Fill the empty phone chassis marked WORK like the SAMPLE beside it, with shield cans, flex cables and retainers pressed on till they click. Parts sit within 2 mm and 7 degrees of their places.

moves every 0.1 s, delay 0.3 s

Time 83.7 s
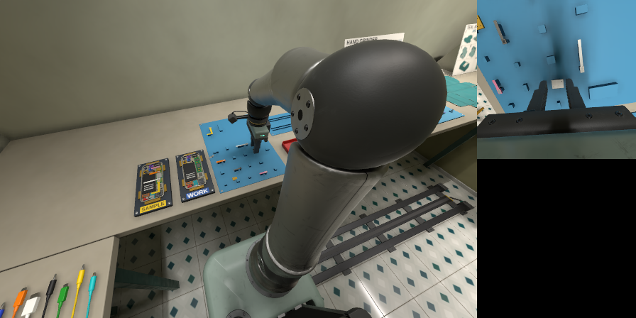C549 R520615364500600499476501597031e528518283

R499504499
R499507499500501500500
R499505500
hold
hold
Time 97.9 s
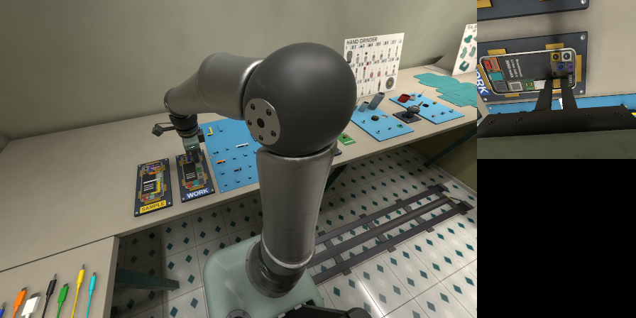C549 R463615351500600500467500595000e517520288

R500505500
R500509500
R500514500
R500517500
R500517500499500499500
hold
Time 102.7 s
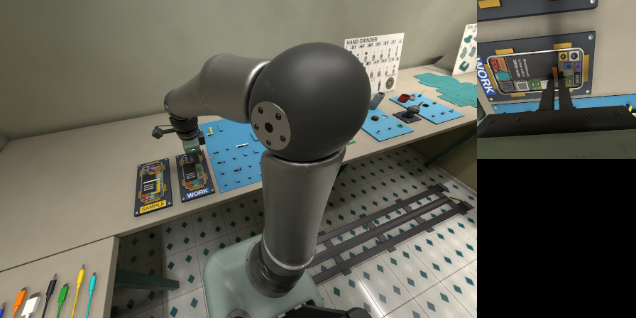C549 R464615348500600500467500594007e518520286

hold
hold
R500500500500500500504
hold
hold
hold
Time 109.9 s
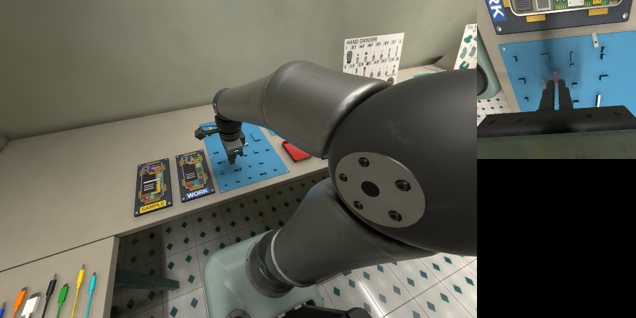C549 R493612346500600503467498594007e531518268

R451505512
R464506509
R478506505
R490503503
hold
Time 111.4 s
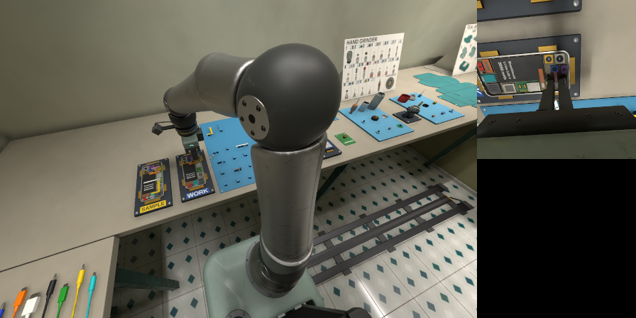C549 R461616353500600500467500594007e515521290

hold
hold
hold
hold
hold
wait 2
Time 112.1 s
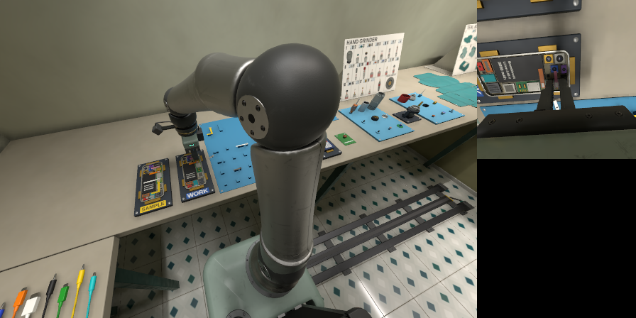C549 R461616353500600500467500594011e515521290

R500497500
R500494500
R500495500
hold
hold
R500500500501500500490
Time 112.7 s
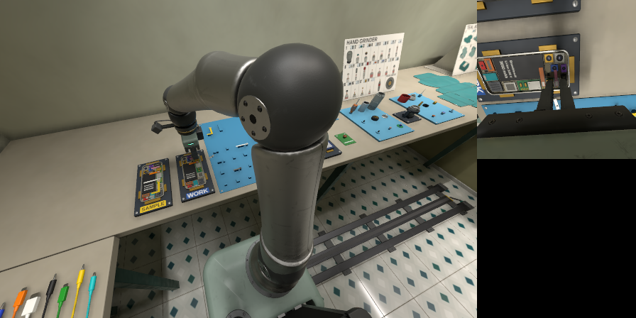C549 R461614353500600500467500594011e515521290

hold
hold
hold
hold
R500503500
R500505500
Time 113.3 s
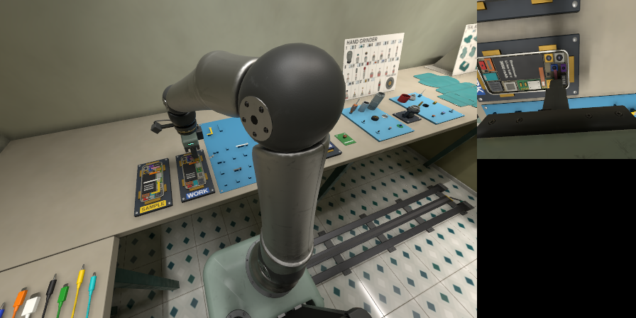C549 R461614353500600500467500594000e515521290

hold
hold
R500500500
R499500500
hold
hold
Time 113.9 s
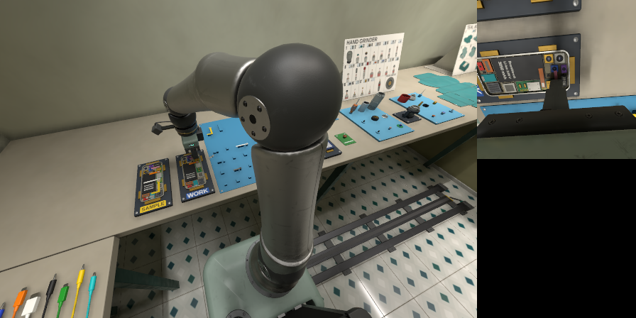C549 R461616353500600500467500594000e515521290

R500497499
R500494499
hold
R500499500499500500519
hold
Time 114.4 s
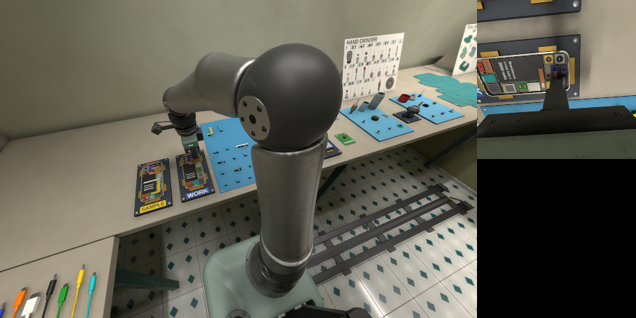C549 R461615353500600500467500594000e515521290

hold
hold
hold
hold
hold
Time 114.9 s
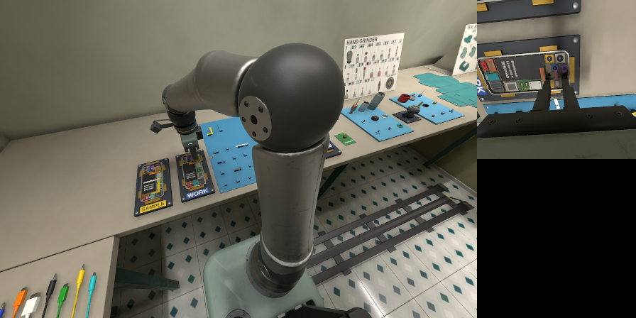C549 R461614353500600500467500594019e515521290

hold
R501500501
R501500502501500500481
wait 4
R500503500
R500506500
R500505500
hold
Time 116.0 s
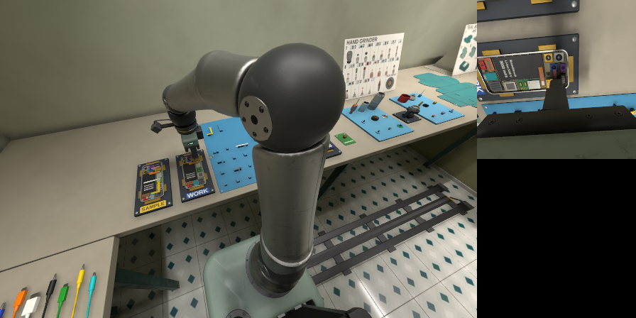C549 R461614354500600500467500594000e515521290

R500500499500502500500
R499500499
R499500500500501500500
hold
R500497500
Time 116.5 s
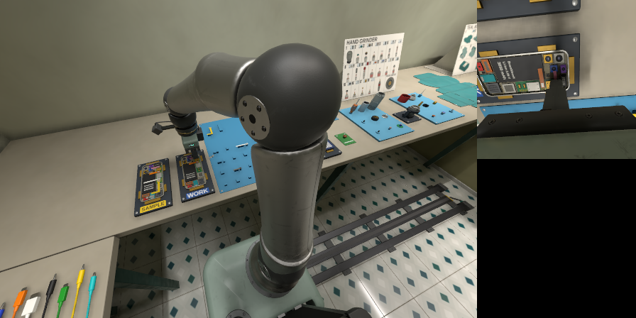C549 R461616354500600500468500595000e515521290

R500494500
R500495500
R500498500500500500519
R500500500
hold
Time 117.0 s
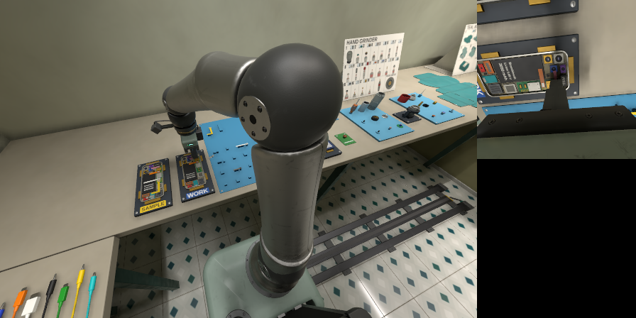C549 R461614354500600500469500595000e515521290

hold
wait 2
R500499500500500500495
R500499500500499500494
R501500500500498500500
R501502500499498500500
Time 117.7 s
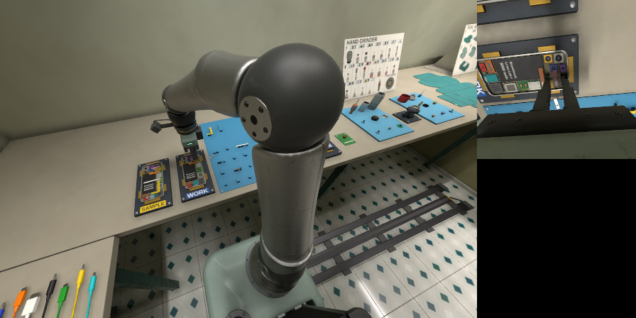C549 R461614354500600500469500595019e515521290

R500502500
hold
R500500500
hold
R500501500
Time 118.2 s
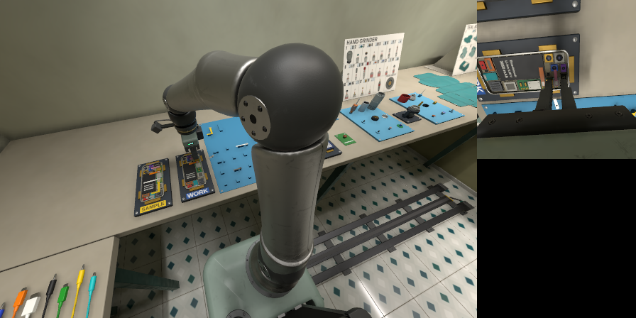C549 R461614354500600499466501594013e515521290

R500503500
R500505500
R500504500
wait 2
R500500500501500500496
hold
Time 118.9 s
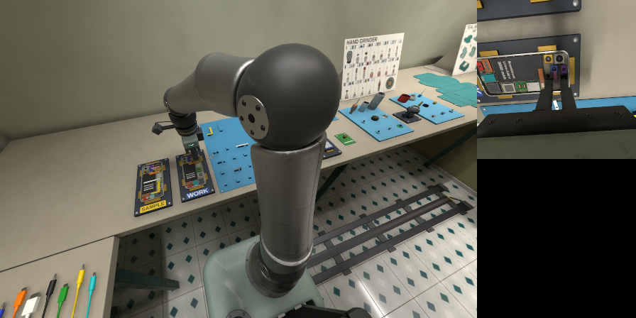C549 R461616354500600500466500594013e515521291

R500500499500500500497
R500500500
hold
hold
hold
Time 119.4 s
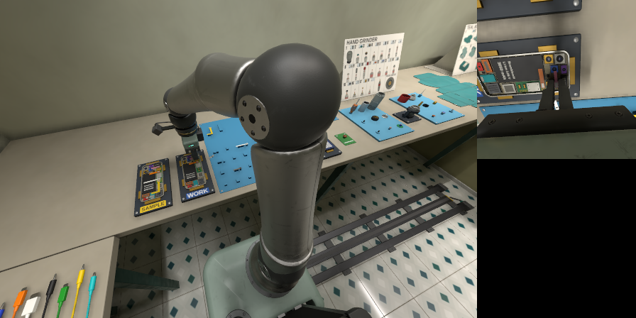C549 R461616353500600500466500594007e515521290

hold
R500497500
R500494500
R500494500500500501500
R500497500499500503500
R500501500499500503500
R500503500499501503500
R500503500
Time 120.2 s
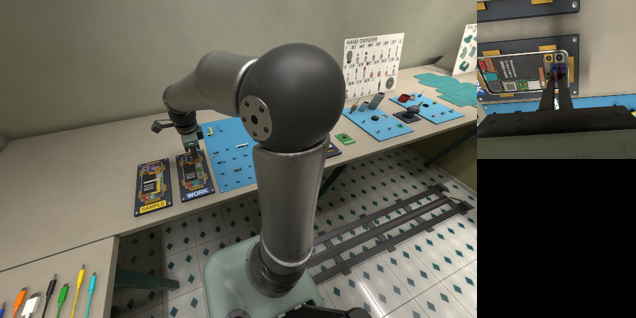C549 R461614354499600500466500594007e516521290

R500501500
hold
hold
R500502500
R500503500
hold
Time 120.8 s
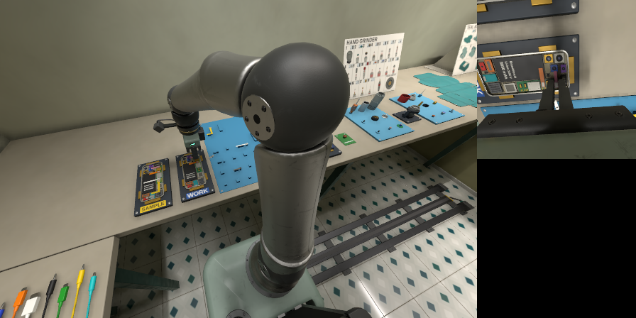C549 R461615353495600499467500594007e516521289

R500501500
hold
hold
hold
R500500500500500500504
hold
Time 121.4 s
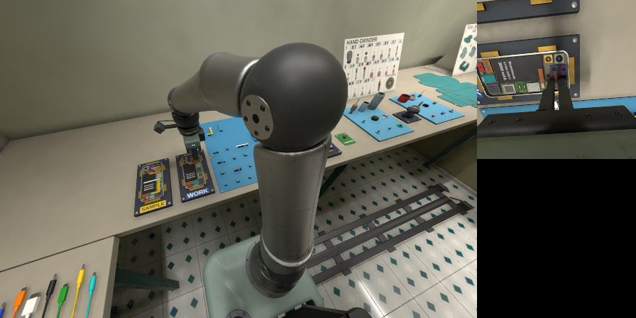C549 R461616354495600499467500594007e516521290

hold
hold
hold
hold
R500498500
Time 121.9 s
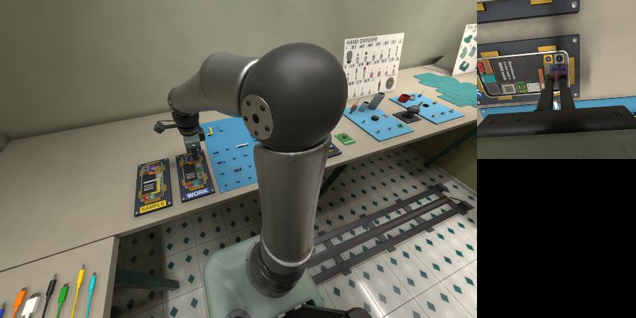C549 R461616354495600499467500594011e516521290

R500496500
R500497500501500497500
R499499500501500495500
R499500500
hold
hold
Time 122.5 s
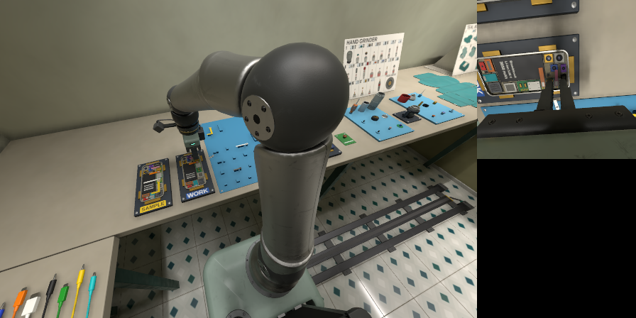C549 R461615353497600499467500594011e516521290

R500500500500500500489
hold
hold
hold
R500502500
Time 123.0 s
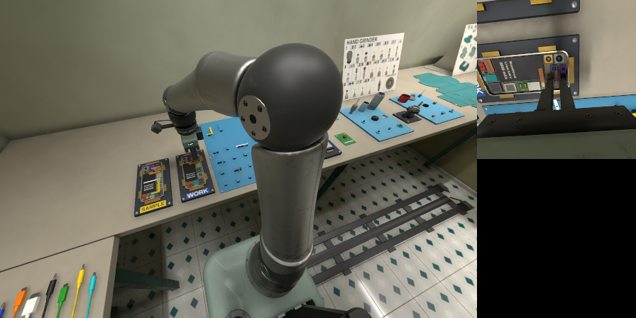C549 R461615353500600500467500594003e515521290

R500506500
R500510500
R500514499
R500517499
hold
